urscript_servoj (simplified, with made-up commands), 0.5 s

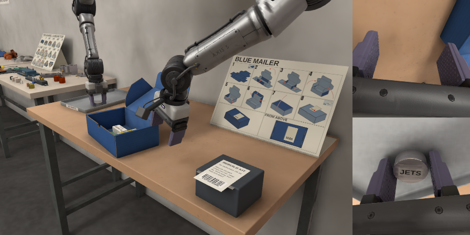R joints -34 62 -50 105 4 -39 -8, 14 -387 21, 0 0 -100, -97 24 0, 47. L joints 7 69 -70 120 45 -42 -133, 186 293 119, -4 -32 -95, -12 -94 32, 80. Torso joints 585. Base. Camera 658 810 409, -66 -67 -34, -71 70 0
right: servoj([-0.5913, 1.0752, -0.8663, 1.8396, 0.0767, -0.6771, -0.1338])
right: rq_move(128)
left: servoj([0.1151, 1.2053, -1.2258, 2.0905, 0.7924, -0.7345, -2.3192])
left: rq_move(38)
set_torso([0.585])
set_base([0.000, 0.000, 0.0000])

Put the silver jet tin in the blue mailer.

right: servoj([-0.5907, 1.0752, -0.8666, 1.8384, 0.0773, -0.6761, -0.1343])
right: rq_move(144)
set_base([0.000, 0.000, 0.0002])
